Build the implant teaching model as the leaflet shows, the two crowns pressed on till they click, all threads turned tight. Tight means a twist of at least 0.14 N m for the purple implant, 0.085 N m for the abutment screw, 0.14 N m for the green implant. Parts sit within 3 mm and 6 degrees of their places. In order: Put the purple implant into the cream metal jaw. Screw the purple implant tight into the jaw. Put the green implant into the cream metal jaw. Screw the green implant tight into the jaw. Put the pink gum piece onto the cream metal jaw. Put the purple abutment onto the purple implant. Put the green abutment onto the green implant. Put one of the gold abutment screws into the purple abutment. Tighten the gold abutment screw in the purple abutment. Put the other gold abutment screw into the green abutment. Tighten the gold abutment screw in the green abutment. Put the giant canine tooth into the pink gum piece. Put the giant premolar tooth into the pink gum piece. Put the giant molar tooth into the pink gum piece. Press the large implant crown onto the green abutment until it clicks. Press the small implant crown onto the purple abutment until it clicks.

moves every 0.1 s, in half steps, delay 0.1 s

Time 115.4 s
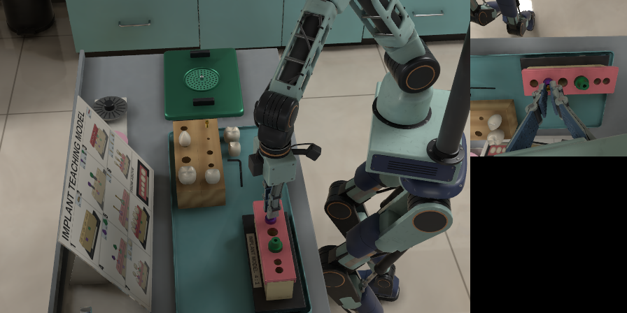C545 R525796505500600500533500406008e563690576

hold
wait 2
R500500500500546500500
R500500500500592500500
R500500500500606500500
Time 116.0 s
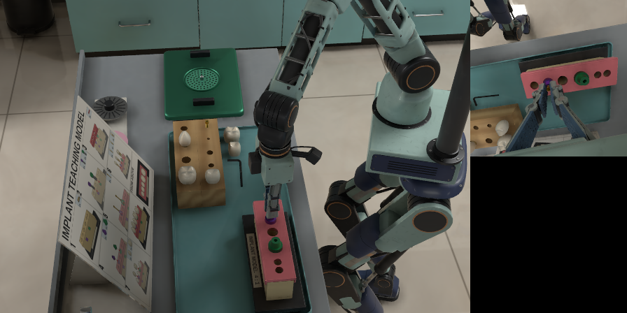C545 R525796505500600500509500400008e564690575

R500500500500606500500
R500498500500608500500
R500498500500606500500
R500498500498606501500
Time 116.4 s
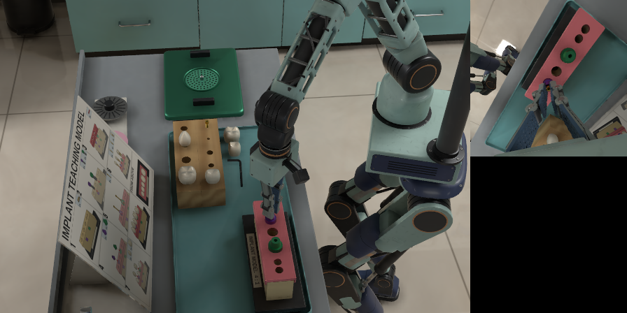C545 R525796505500600500433500426008e568688572

R500498500498606501500
R500498500500606500500
R500498500500608500500
R500498500498606501500
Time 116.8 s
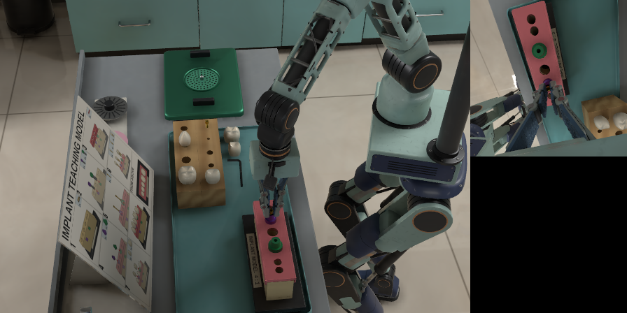C545 R525796505500600501400500498008e572688568

R500498500498608501500
R500498500499608498500
R500498500499608498500
R500498500500606500500
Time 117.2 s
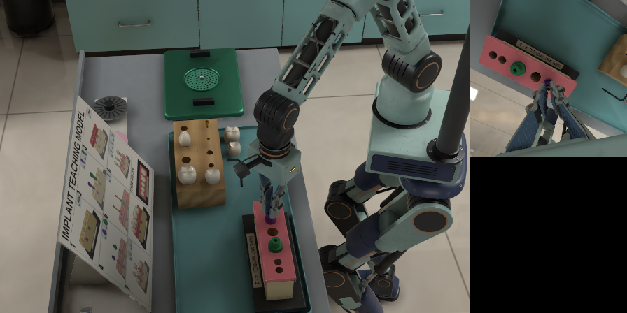C545 R525796505501600500431500572008e575687566

R500498500500606500500
R500498500498608501500
R500498500498608501500
R500498500500608500500
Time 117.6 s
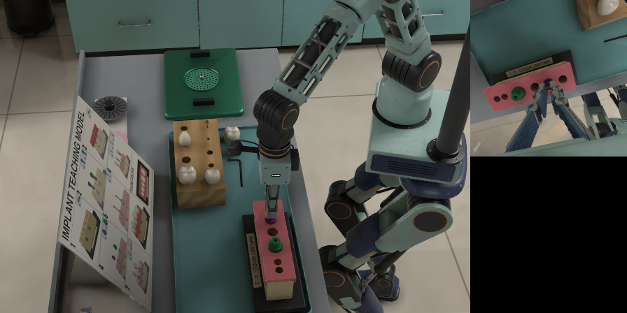C545 R525796505500600500505500600008e578687563

R500496500500608500500
R502496499498608501500
R502496499498608501500
R502496499498606501500
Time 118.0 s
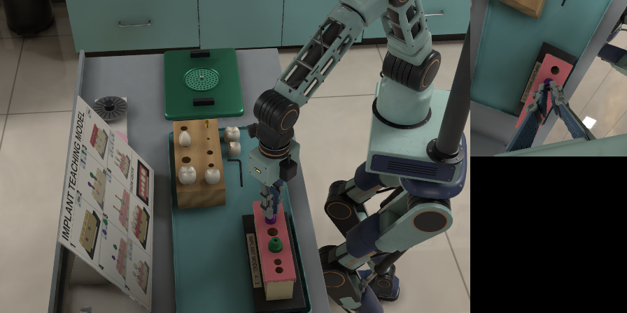C545 R525797505500600500577500563008e581687560

R502496499498608501500e521500482
R502496499498606501500
R502496499500598500500
R502496499500564500500
